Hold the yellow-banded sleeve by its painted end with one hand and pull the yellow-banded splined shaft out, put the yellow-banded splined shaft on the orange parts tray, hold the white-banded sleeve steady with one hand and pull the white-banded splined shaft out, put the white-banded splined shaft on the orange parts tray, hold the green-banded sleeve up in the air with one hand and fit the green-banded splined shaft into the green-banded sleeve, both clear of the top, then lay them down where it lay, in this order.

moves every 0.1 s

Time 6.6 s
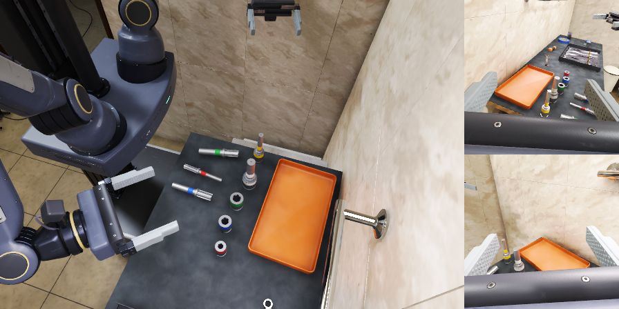C556 R471631315589508545546495411110e398569337 L529637437505514401400496494110e471573503

R499499501500500500460 L499499501500500500460
R501501503500500501460 L498501497501500500460
R504504507499499501460 L497504491502500500460
R510510516497497503500 L496509481505499500500
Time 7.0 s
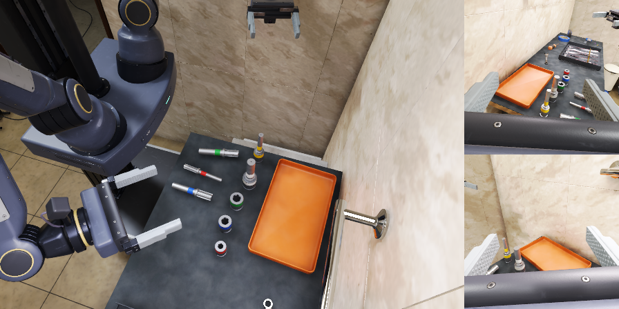C556 R473632317588509546547495412108e398568337 L528638434505516401400496494099e471573503

R517518527496495506500 L494516470508499500460
R521523533495494508460 L491522464510499500460
R522524536495494508460 L491525463511499501473
R523526539494494509465 L491527464512500501500
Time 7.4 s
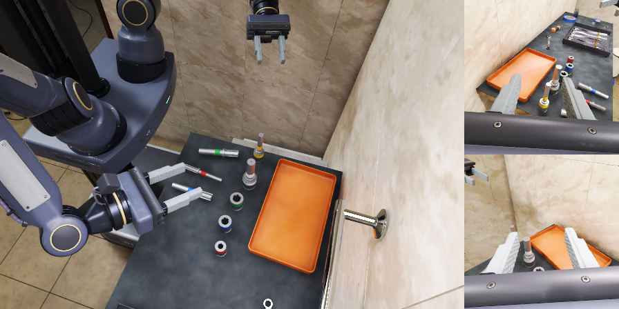C556 R483643332582523553555494417050e400569337 L525648418506531405400496492050e473573498

R524526538494494509500 L492528467512500500500
R524526537494494509500 L492529471511501499500
R523526537494493509500 L492530474510502500500
R523526538494493508500 L494531477509502500500
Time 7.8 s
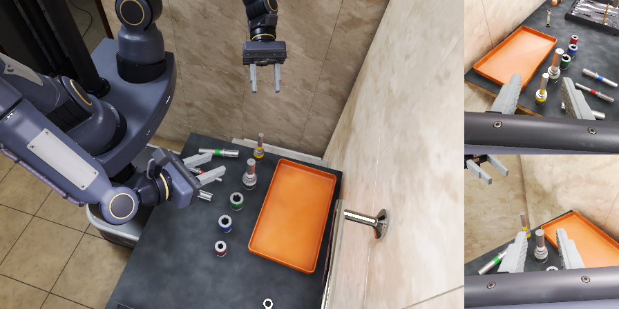C556 R493654349572538558564495424037e405570334 L522662405504546411400497494050e480575491

R523526538494494508500 L495532480508503499500
R523525537494494508500 L495534483507504499500
R523524536495494508500 L496534486507504499500
R524525537495495508500 L496536487506505499500
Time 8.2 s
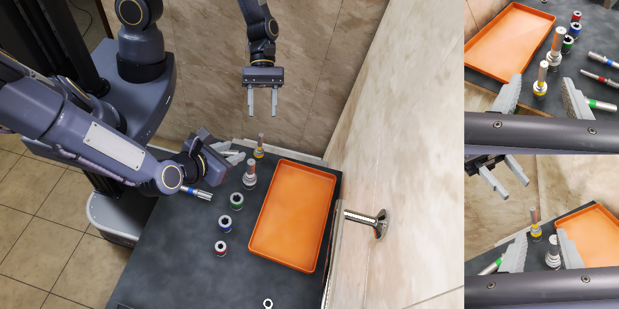C556 R503665363562549561571497430037e417574330 L521675398500554416400499499050e489581484

R524525537495495507500 L498537489504506499500
R523523534496496505500 L498536491502506499500
R521520531497497504500 L499533492501506499500
R516516524498498503500 L499526493500505499500
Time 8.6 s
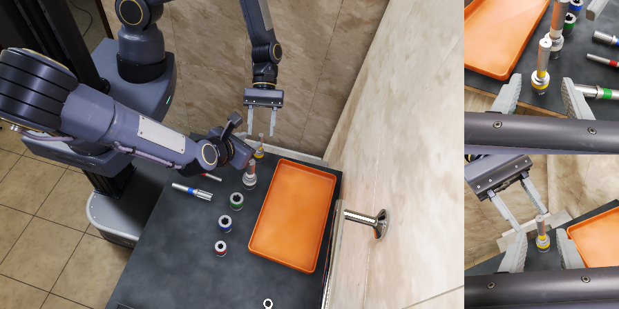C556 R514676379553559561576500435037e433581329 L521692393492558419400500509050e500592477

R510511515 L499517495
R504505507500499500500 L498508497500501500500
hold
R499500501
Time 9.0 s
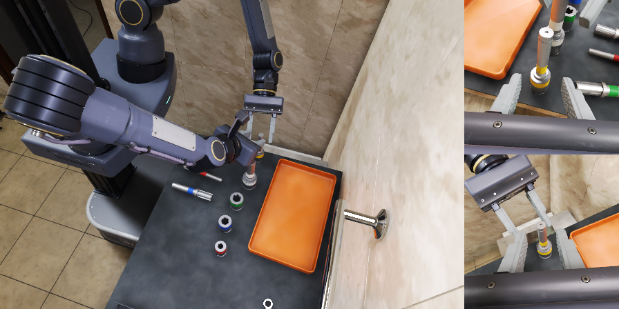C556 R516678382552559562577500436037e438583330 L520696392491558419401500511050e503596476

L500499500
hold
hold
R499499500
L498498501
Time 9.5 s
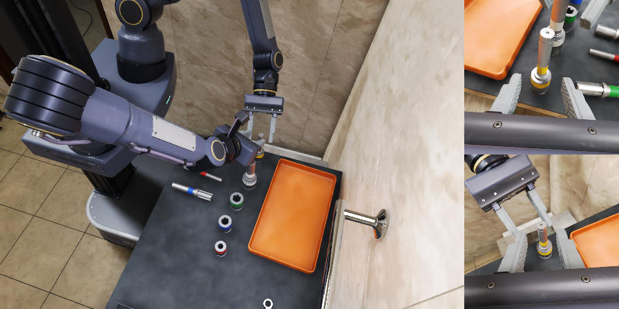C556 R516678382552559562577500436037e438583329 L520696392491558419401500511050e503596475

hold
R498499500
hold
hold
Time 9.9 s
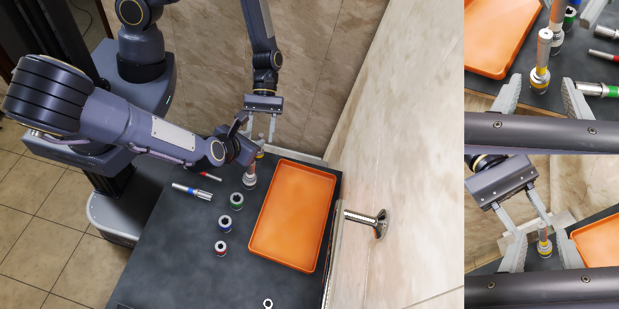C556 R516678382552559562577500436037e438583329 L520696392491558419401500511050e503596476

R503504505 L499505495
R506510509 L498511489
R509515511 L498515485
R510515511 L498515485
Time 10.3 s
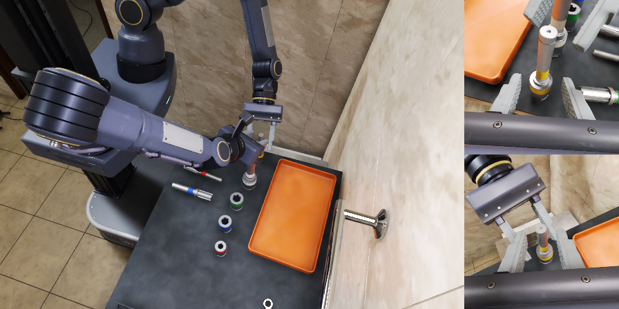C556 R519683386552559562577500436037e443587328 L520701387491558419401500511050e505600473

R507512510 L498512488
R504507507 L497507492
R501502503500501500500 L498503497
hold
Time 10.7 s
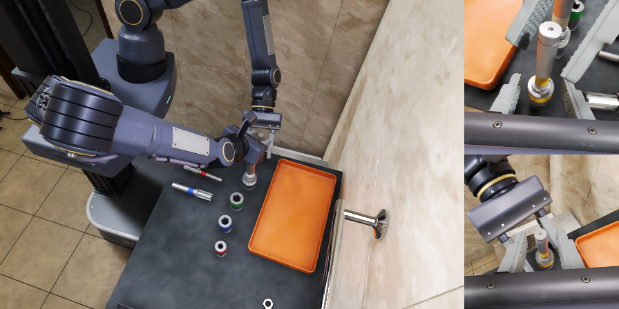C556 R521686388552559561576500435037e447592327 L519704383491558419401500511050e508604471

R499500500
hold
R499499501500500500464 L500499500500500500460
R499499501 L500499500500500500460
L499499501500500499460
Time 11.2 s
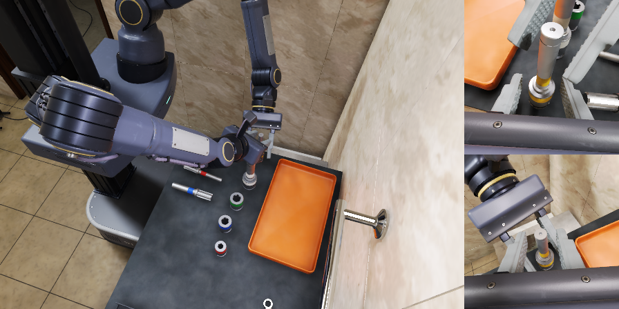C556 R521686388552559561576500435036e447592327 L520704383491558419401500511041e508604471

L499499501500500499460
hold
hold
R499499500
R499496500
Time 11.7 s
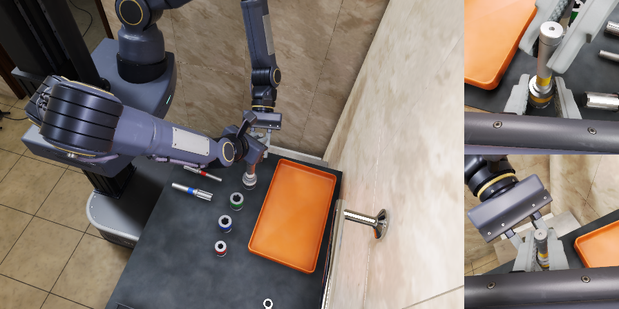C556 R521687388552559562576500435013e447592327 L520704384491558419401500511029e508604471

R499493500
R499486501 L499500501
R499480501
R499474501
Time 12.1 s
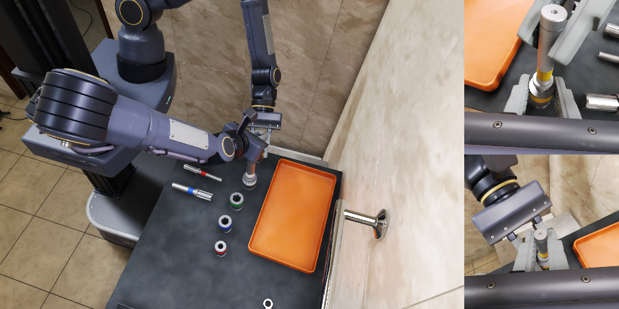C556 R521683388552560561576500435013e445587330 L520703383491557418401500511029e508604471

R499473501
R499479500
R500486500
R499493500
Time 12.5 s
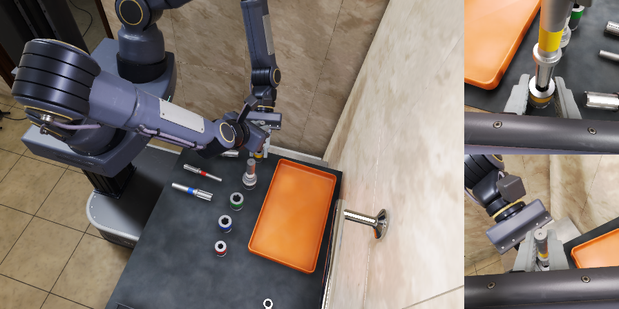C556 R521673388552559561576500435013e440581335 L520704384491558419401500511029e508604471

R499497500
hold
hold
R501499498497499500500
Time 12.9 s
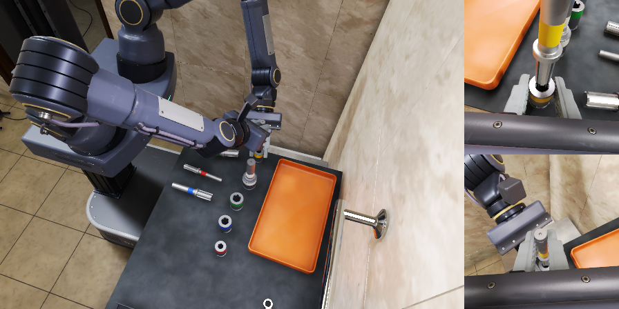C556 R521672388552560561576500435013e440580335 L520704384491558419401500511029e508604471

R502499496494498501500
R505502492490498502500
R507505487486497503500
R508507484483496503500
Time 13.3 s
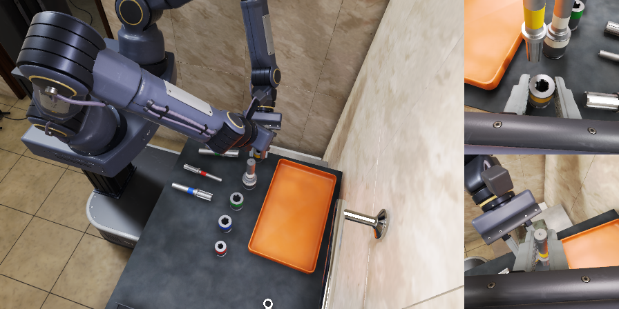C556 R524674384548569554579493439013e442577342 L520704384491558419401500511029e508604471

R507508483482496504500
R506509482483496505500
R506509481483496505500
R505510481482496506500
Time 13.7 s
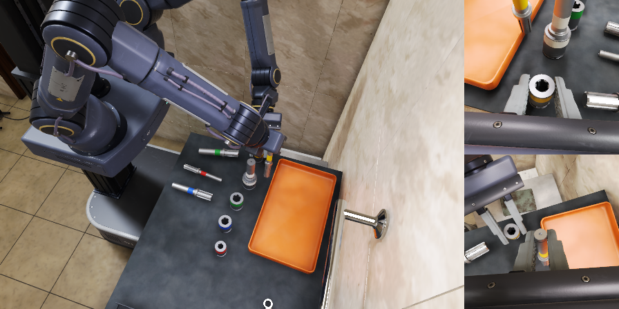C556 R527678376539584536583484447013e447574355 L520704384491558419401500511029e508604471

R505510482482496506500
R505510482483496506500
R505511481483495507500
R504511481483495508500
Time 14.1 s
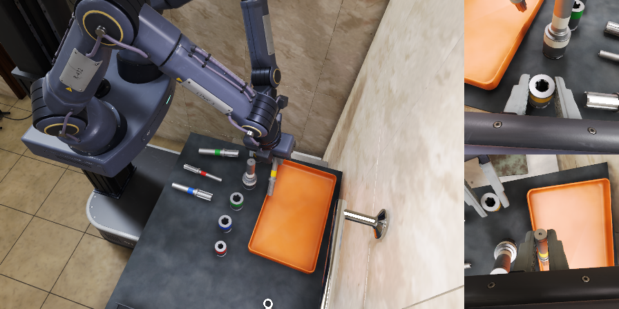C556 R530684367527596512589480460013e454576368 L520704384491558419401500511029e508604471

R504511482484496507500
R504512482483496508500
R503513482483496508500
R503513482484496508500
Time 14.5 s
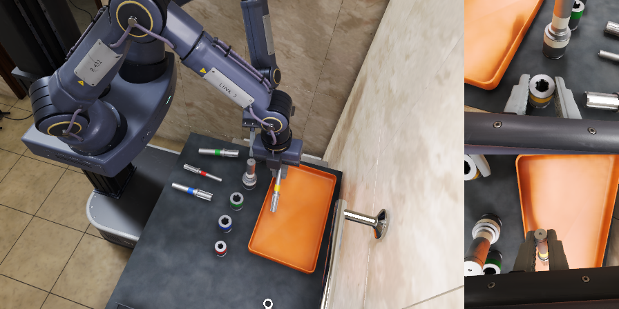C556 R532689359515598489594482470013e462583380 L520704384491558419401500511029e508604471

R503513481484496509500
R503514482484496509500
R502515483484496509500
R502517483484497510500
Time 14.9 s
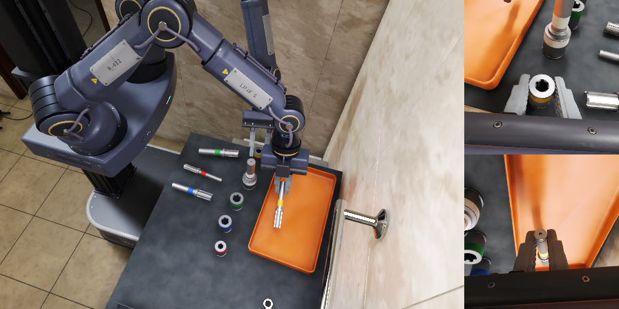C556 R534696351502594466597490479013e470594390 L520704384491558419401500511029e508604471

R503519484485497510500
R502521486487497509500
R501520488489498507500
R500516493493499504500
